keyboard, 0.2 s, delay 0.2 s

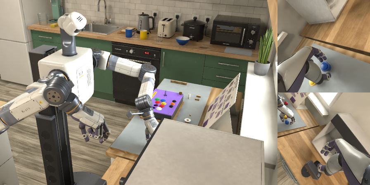R -143 580 782, 0 100 0, 100 0 5, 35, tips 15 22 124, 23 72 126, 6 72 125, -10 41 66, -21 39 60. L 90 858 1108, 0 100 0, -58 0 82, 44, tips 15 -17 124, 24 -76 125, 7 -76 125, -10 -41 66, -22 -40 59. Camera 897, 1 45 89, 100 -2 0

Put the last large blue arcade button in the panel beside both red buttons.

L> x34 index 0 1 0 middle 0 2 0
